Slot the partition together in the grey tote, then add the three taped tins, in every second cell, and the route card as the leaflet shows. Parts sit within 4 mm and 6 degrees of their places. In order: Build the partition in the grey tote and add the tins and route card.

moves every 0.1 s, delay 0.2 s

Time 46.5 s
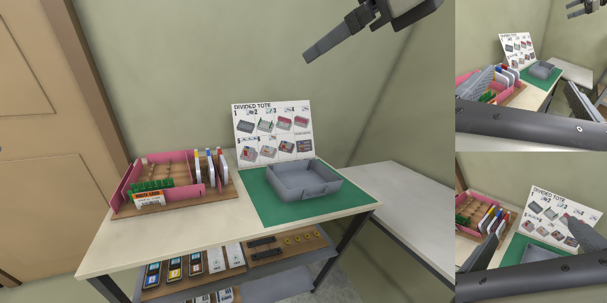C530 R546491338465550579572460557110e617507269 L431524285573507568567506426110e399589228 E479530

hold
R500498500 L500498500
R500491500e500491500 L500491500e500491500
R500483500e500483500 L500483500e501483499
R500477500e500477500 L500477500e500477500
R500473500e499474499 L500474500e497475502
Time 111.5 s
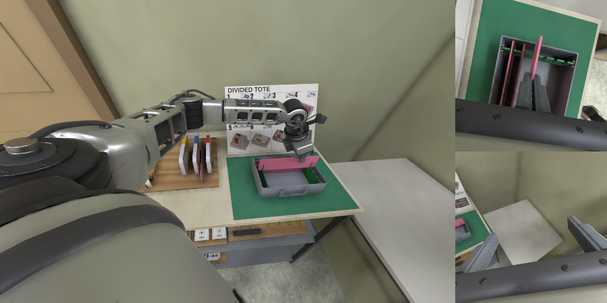C543 R619486239554550568584460462110e591502144 L569602347542591503509499400002e474548339 E542543

L500510500
L500510500
L500512500
L500514500e501503499
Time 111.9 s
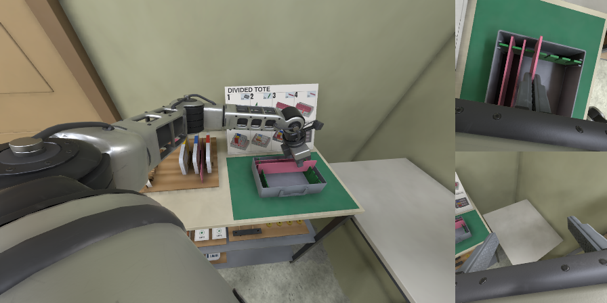C543 R619486239554550568584460462110e591502144 L568608347542591503509500400002e474550339 E542543

L500514500
L500510500
L500505500
hold
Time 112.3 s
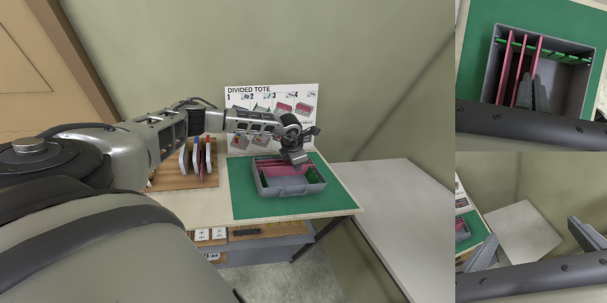C543 R619486239554550568584460462110e591502144 L568613347542591503509499400002e474552338 E542543

hold
L500501500500500500511
hold
hold
hold
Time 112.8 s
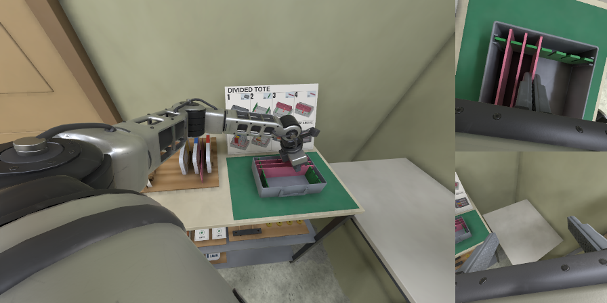C543 R619486239554550568584460462110e591502144 L568614347542591503509499400003e474552338 E542543

hold
hold
L500489500
L500478500
L500469500
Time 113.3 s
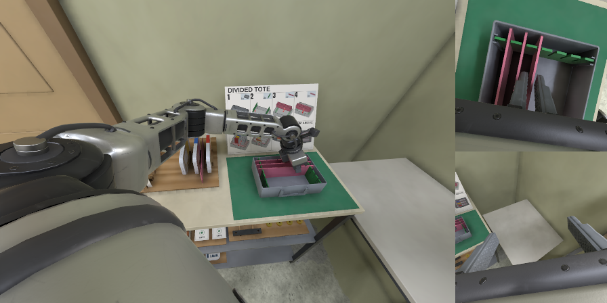C543 R619486239554550568584460462110e591502144 L568614347542591503509499400013e474552338 E542543

L499468500500499500500
L495475501
L489484501500497500507
L478489503500494500500
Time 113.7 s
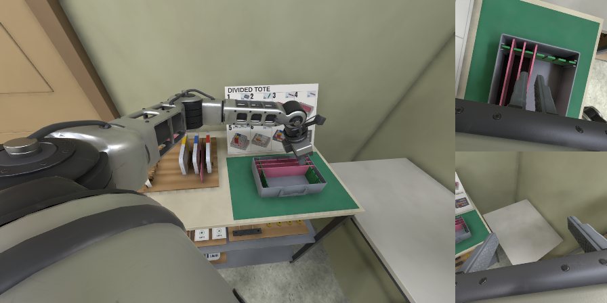C543 R619486239554550568584460462110e591502144 L568601347542591504509500400013e473547339 E542543

L467491505500492500500
L456493506500489501500
L449495506499487501500
L445496507499486501500
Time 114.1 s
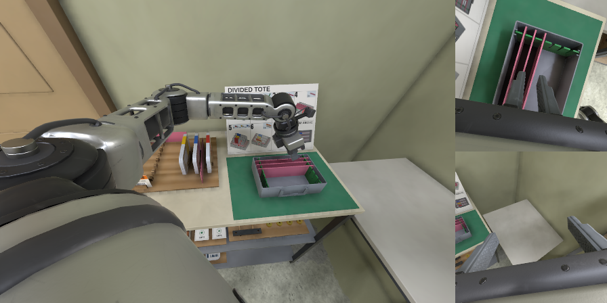C543 R619486239554550568584460462110e591502144 L557596349542591508519500402020e464545341 E542543

L444497507500486501500
L444497507500486501500
L445498507499486501500
L445498507499486501500
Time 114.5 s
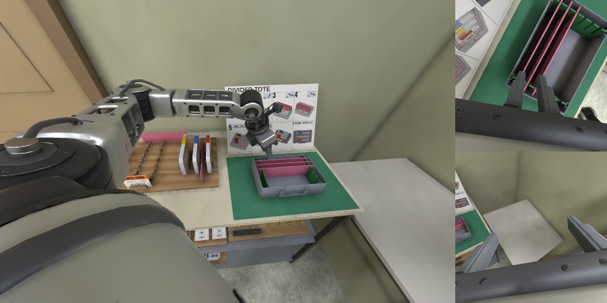C543 R619486239554550568584460462110e591502144 L533594352538591516539500408020e443542340 E542543

L444499507499487501500
L444500507500487501500
L444500506500486501500
L445500506499486501500
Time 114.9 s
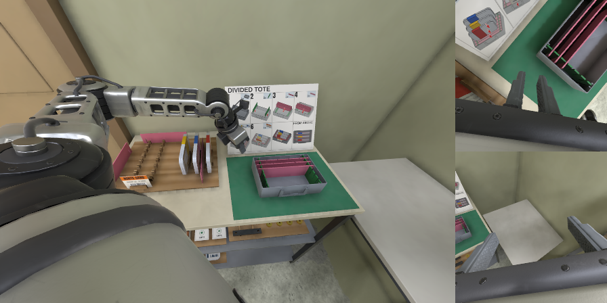C543 R619486239554550568584460462110e591502144 L509593355534591523557500418020e422537332 E542543

L444500507499486501500
L444500507499486501500
L444500506499486501500e471485464
L444501506499486501500e476488464
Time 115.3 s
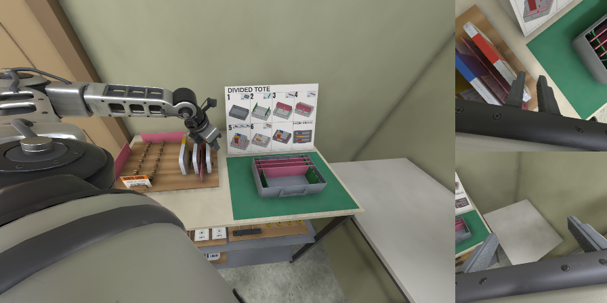C543 R619486239554550568584460462110e591502144 L485593357527592529573500432020e405530318 E542543

L445501506500486500500
L444502507500486500500
L444502506499486501500
L444502506499486501500
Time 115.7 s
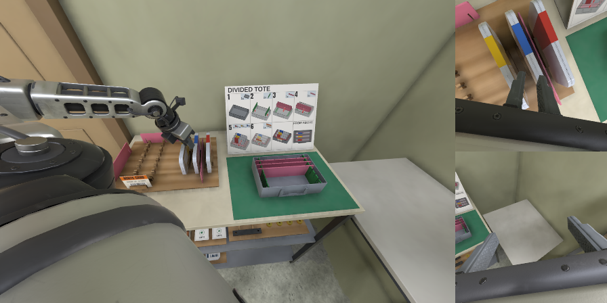C543 R619486239554550568584460462110e591502144 L461593360520592533586499449020e395523303 E542543

L444502506499486501500e491493473
L443503506500486501500e493496476
L444503506500486500500e495495479
L444503506499486500500e497496484
